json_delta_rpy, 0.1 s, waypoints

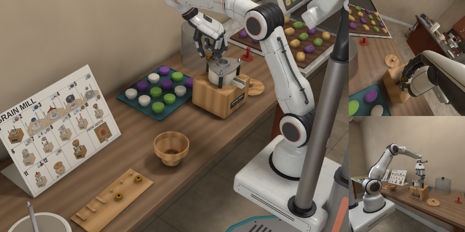R 577 -175 215, 0 1 -100, -81 -59 0, 25, tips 20 43 176, 34 90 178, 8 88 177, -14 56 88, -30 57 80. Base. Camera -419 1211 1275, 50 -59 -63, -76 -65 1

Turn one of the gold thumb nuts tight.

{"arm": {"position": {"x": -0.2, "y": 1.9, "z": 0.2}, "rotation": {"roll": 0.1, "pitch": -0.6, "yaw": 40.1}, "thumb": {"thumb_x": 0.3, "thumb_y": 0.3, "thumb_z": 0.0}, "index": {"index_x": 0.1, "index_y": 0.4, "index_z": 0.1}, "middle": {"middle_x": 0.0, "middle_y": -0.6, "middle_z": 0.0}, "ring": {"ring_x": 0.0, "ring_y": 0.0, "ring_z": 1.0}, "little": {"little_x": 0.5, "little_y": 0.0, "little_z": 0.2}}, "base": {"forward": 0.5, "left": -0.4, "turn_left": 0.0}}
